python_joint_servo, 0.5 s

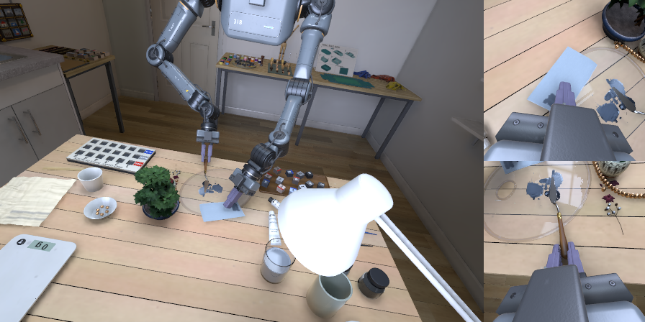R joints 22 33 -78 96 10 -52 56, 434 -76 20, 59 15 -80, 30 -95 4, 16. L joints 28 0 -12 45 -26 -33 -4, 652 82 21, 50 -38 -78, -61 -79 -1, 0. Torso joints 521. Base. Camera 1187 164 616, -80 -9 -59, -21 97 13
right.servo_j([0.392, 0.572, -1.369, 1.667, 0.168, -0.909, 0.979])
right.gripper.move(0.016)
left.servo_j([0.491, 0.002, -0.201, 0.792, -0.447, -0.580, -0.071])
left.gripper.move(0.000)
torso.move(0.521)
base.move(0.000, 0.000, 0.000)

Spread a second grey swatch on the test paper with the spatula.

right.servo_j([0.417, 0.440, -1.396, 1.590, 0.201, -0.978, 0.956])
right.gripper.move(0.000)
left.servo_j([0.495, -0.002, -0.204, 0.777, -0.442, -0.577, -0.073])
